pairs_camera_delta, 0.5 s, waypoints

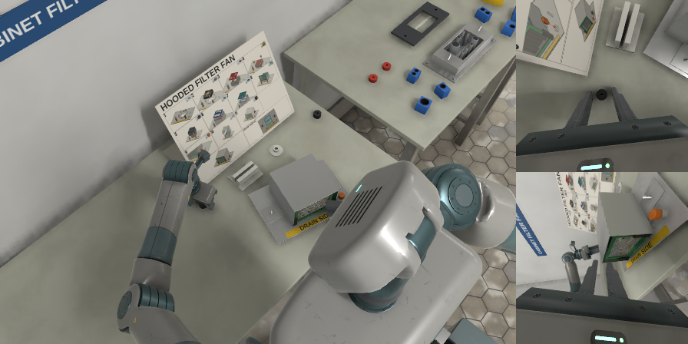R 198 99 1293, -96 -9 28, 14 70 70, 21. L -165 90 1421, 11 32 94, 91 34 -22, 45. Camera 1273, -1 -53 -85

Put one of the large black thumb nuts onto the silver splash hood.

R: position x=+0 y=+0 z=-1 rotation rx=-0.1 ry=-0.3 rz=+0.3 | L: position x=+0 y=+0 z=+0 rotation rx=+0.2 ry=-0.2 rz=+0.0 grip=-30
